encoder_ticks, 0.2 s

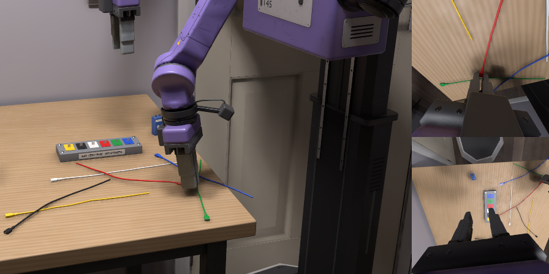R joints 137 20 43 101 113 76 -147, 480 -103 1027, -3 0 -100, 6 100 -1, 38. L joints 123 -1 12 96 -14 -43 -5, 476 191 827, -12 12 -99, -71 -70 0, 9. Torso joints 766. Camera 1082 1234 1401, -48 -79 -37, -86 51 3
3604,2279,2537,3201,3332,2908,376,38,3445,2034,2180,3145,1892,1557,1993,9,766

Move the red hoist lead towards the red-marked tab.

3571,2238,2545,3124,3371,2969,420,30,3547,2083,2191,3234,1880,1598,1962,0,766
